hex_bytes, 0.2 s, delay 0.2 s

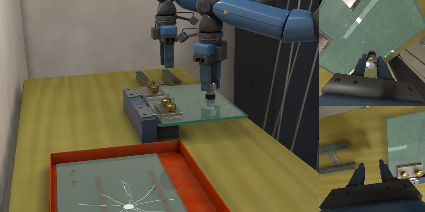R 15 334 1551, 0 100 0, 23 0 -97, 42. L 133 358 1342, 0 100 0, 67 0 75, 33. Base. Camera 454, -1 30 96, 100 3 0

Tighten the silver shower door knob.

8008008008008008008D58008027F4801800D4CC80800800800
